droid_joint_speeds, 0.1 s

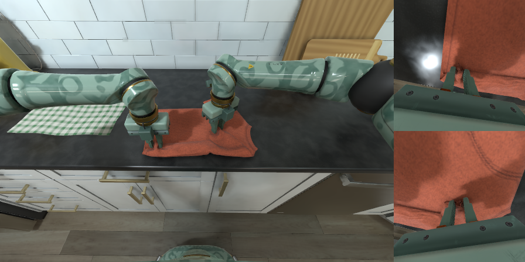R joints 100 21 -101 89 -117 96 4, 509 -74 183, 0 -1 -100, 57 -82 1, 20. L joints 100 36 -100 112 -122 97 48, 439 135 185, 0 0 -100, 3 -100 0, 19. Torso joints 307. Base. Head 0 50. Camera 156 0 588, 64 0 -77, 0 -100 0

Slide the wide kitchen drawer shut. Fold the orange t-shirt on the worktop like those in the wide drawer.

[0.01, -0.01, 0.00, -0.01, 0.01, 0.01, -0.01, 0.73, 0.02, 0.01, -0.02, 0.01, -0.01, 0.03, -0.02, 0.74, 0.000, 0.000, 0.000, 0.00, 0.00, 0.00]
